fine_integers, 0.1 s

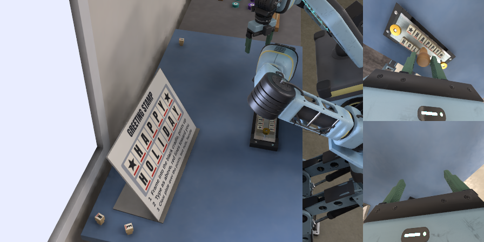R 404 -296 132, 0 1 -100, -73 -69 -1, 100. L 330 36 111, 0 0 -100, 43 -90 0, 38. Base. Camera 440 1144 1033, 14 -71 -69, -98 -21 2
40426,-29617,13186,-28764,12413,55,9976,33034,3616,11109,30649,6851,30,3817,0,0,0

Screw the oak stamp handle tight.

40434,-29615,13191,-28777,12425,54,9976,33036,3623,11100,27983,14166,-81,1917,3,-20,-1
